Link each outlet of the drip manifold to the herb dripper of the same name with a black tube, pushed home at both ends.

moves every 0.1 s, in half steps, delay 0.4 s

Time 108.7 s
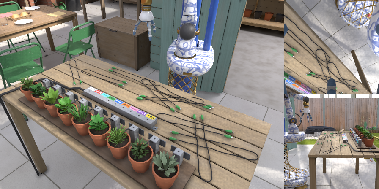C536 R509620590500600501597500475142t500418647i571541647m429541647e580540626

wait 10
R500496500t500506500i495497500m505497500
R500492500t500512500i490494500m510494500
Rt500511500i490494500m510494500
Rt500509499i491495499m509495499
Rt500506500i491495500m509495500
Rt500505500i490495500m510495500
Rt500506500i490494500m510494500
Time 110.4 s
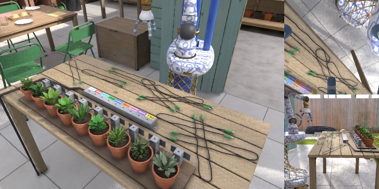C536 R509619590500600501597500475126t500429647i562535647m438535647e580540626

Rt500507500i490494500m510494500
R500496500t500508500i490494500m510494500
R500486500t500508500i490494499m510494499e500488500
R500472500t500508500i490494495m510494495e500470500
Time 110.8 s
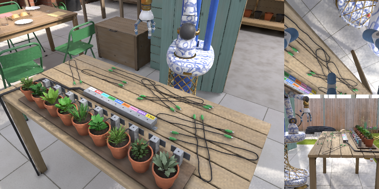C536 R509619590500600501597500475105t500436647i551529647m450529647e580540626

R500458500t500508500i490494491m510494491e500458500
R500448500t500508500i489494487m511494487e501456502
R500448500t500510496i490494490m510494490e501458502
R500456500t500512492i490494495m510494495e500460500
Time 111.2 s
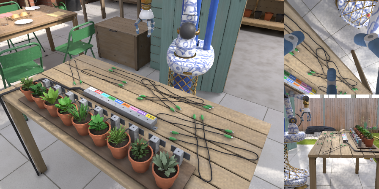C536 R509616590500600501597500475083t500445647i540523646m460523646e580539626

R500462500t500512489i497498498m503498498e500460500
R500462500t500512490i496498500m504497500e500460500
R500466500t500510494e499460498
R500478500t500508497m503499500e498464497
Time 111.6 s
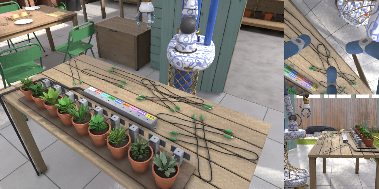C536 R509604590500600501597500475051t500459643i525515633m475515633e580528627

R500492500t500506499i498499500
Rt500500501i491495495m509495495
Rt500493502i499500500m501500500
Rt500499499
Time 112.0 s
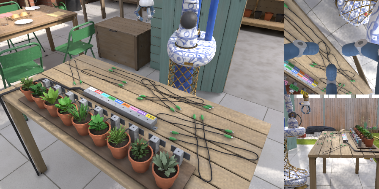C536 R509598590500600501597500475037t500471634i522513633m478512633e580521626

Rt500504498i504502502m496502502
hold
R498498494500504500500
R494496482500510500500t500501500
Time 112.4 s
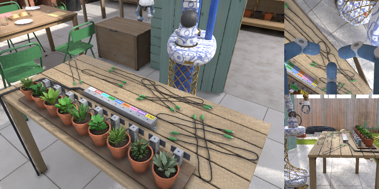C536 R509598590500600501597500475033t500470634i519511632m482511632e580519626

R492494469500518500500
R489492457501526502500
R486490443501534502500e481494460
R486488426501542502500e477494450
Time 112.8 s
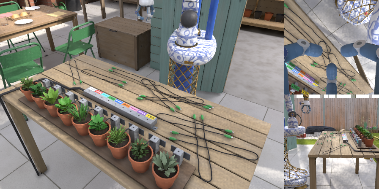C536 R508597589500600501596500472032t500476632i521512633m480512633e580519626

R489490412500548503500
R493492397498554504500
R498494384498558504500
R506500370498560504500
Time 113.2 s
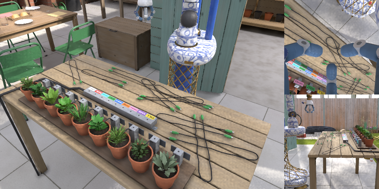C536 R506596578499600502588502452032t500476632i521512633m479512633e577518618

R518506357496564505500e496514402
R531512347494566505500e505520398
R546520341494568505500e514526396
R561528338492568503500e520534397
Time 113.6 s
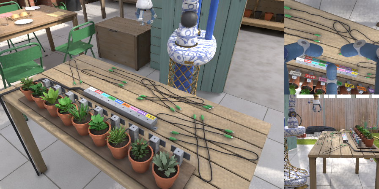C536 R504594554497600503561504420032t500476632i521512633m479512633e572517602

R578538341492566503500e530542402
R595548344491566501500e538550406
R610556352490564500500e546556413
R621564364490560500500e552560421
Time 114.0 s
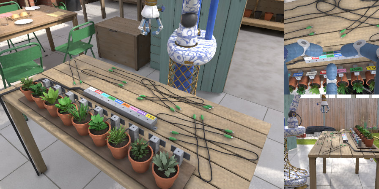C536 R513599516494600502508503400032t500476632i521512633m479512633e574524573

R630570380490558497500e556562430
R635574396492554496500
R636576412494550495500
R636576429495548494500
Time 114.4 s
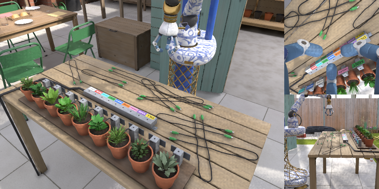C536 R532609487493600501466498406032t500476632i521512633m479512633e580533556

R628572445497542492500
R617566460498536494500
R603562473498532494500e546550482
R586552483499526496500
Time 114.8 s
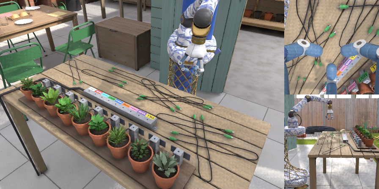C536 R565628463495600499428496430032t500476632i521512633m479512633e595551540

R569540490499520496500
R550530494499516496500
R530518498500510497500
R513508498
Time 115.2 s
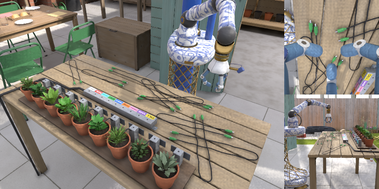C536 R588642456498600500413498450032t500476632i521512633m479512633e605563535

hold
hold
R498498501
hold
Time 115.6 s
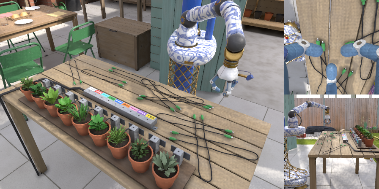C536 R596646455500600500410500457032t500476632i521512633m479512633e607566534

B502499498
B507497493
B514495486
B520493479
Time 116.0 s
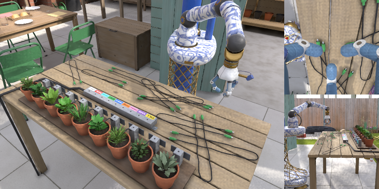C536 R596646455500600500410500457032t500476632i521512633m479512633e607566535

B525491473
B530489469
B534487465
B537485461
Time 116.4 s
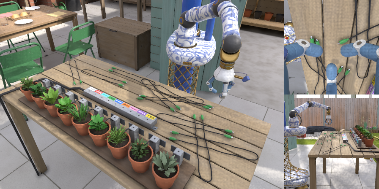C536 R586646450500600500408500461032t500476632i521512633m479512633e601566529

B539484459
B541484458
B541484458
B539485459
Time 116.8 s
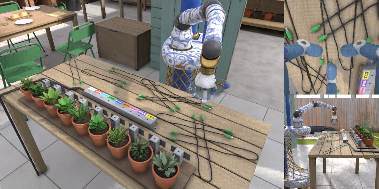C536 R563646440500600500405500469032t500476632i521512633m479512633e587566519

B537485460
B534487464
B531488468
B526490473
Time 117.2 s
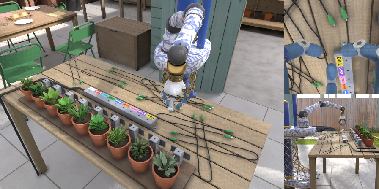C536 R523646428500600500401500483032t500476632i521512633m479512633e556566501

B521492478
B515495484
B509497491
hold
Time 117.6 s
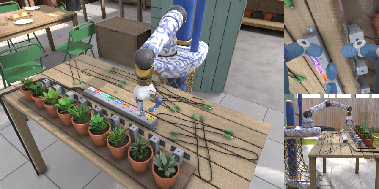C536 R498646423500600500400500492032t500476632i521512633m479512633e540566494

hold
hold
hold
hold
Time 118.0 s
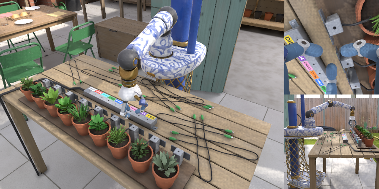C536 R487646422500600500400500496032t500476632i521512633m479512633e529566491

hold
R519498496
R544498493
R577496487
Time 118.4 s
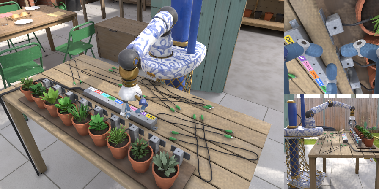C536 R487646422500600500400500496032t500476632i521512633m479512633e529566491

R599494480
R611496480
R611498480
R611500480
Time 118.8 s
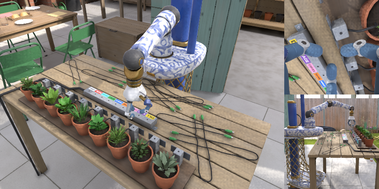C536 R494646421500600500400500496032t500476632i521512633m479512633e532565491

R612504478
R612510478
R608518479e540536494
R602532481e539548489
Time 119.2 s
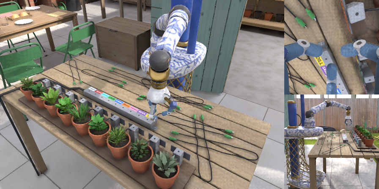C536 R517645416499600500400499496032t500476632i521512633m479512633e543565492

R593544482
R561544488
R528536495
R506520498
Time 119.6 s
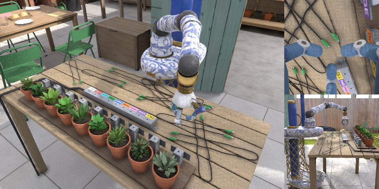C536 R544650410499600500400499496032t500476632i521512633m479512633e554574491

hold
hold
R500498500
hold
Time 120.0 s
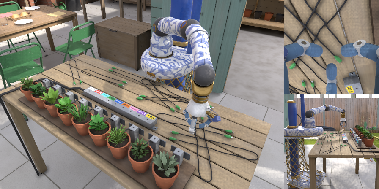C536 R553657409499600500400499496032t500476632i521512633m479512633e557580489

R498502501
R493514510
R486530522500496500500
R476554539500488500500
R469570549500484500500
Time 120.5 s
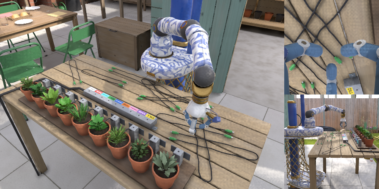C536 R553658409500600500400500496032t500476632i521512633m479512633e557580489

R474560539500488500500
R486538522500494500500
R494518509
hold
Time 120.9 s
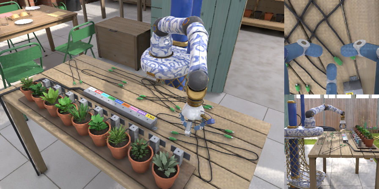C536 R549667415500600500400500490032t500476632i521512633m479512633e559577491

hold
hold
R495502506
R489504513
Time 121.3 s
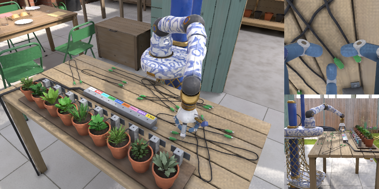C536 R546674419500600500401500486032t500476632i521512633m479512633e560575492

R485512520
R482522523
R485530520
R489534513
R495530506
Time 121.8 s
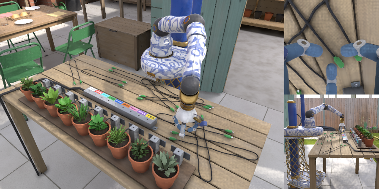C536 R545675421500600500401500486032t500476632i521512633m479512633e561574493

R498518501
R500508500
hold
hold
